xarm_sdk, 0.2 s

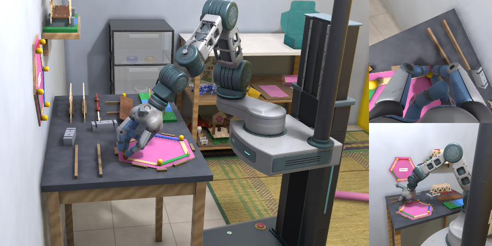R 582 48 818, 56 1 -83, 7 -100 3, 12, tips 0 -18 157, 20 0 157, 0 13 157, 24 0 98. Camera 903 1321 1442, -34 -86 -38, -93 35 4
arm.set_servo_cartesian([582.3, 48.4, 817.7, 177.7, -33.9, 5.0])
arm.set_gripper_position(65)
arm.move_thumb(0.0, -18.4, 157.3)
arm.move_index(19.6, 0.0, 157.4)
arm.move_middle(0.0, 12.9, 157.3)
arm.move_ring(23.5, 0.0, 98.3)

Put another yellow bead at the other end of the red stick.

arm.set_servo_cartesian([581.3, 48.7, 815.2, 177.7, -33.9, 5.1])
arm.set_gripper_position(0)
arm.move_thumb(0.0, -16.4, 156.5)
arm.move_index(19.8, 0.0, 156.9)
arm.move_middle(0.0, 10.9, 156.4)
arm.move_ring(23.4, 0.0, 98.3)
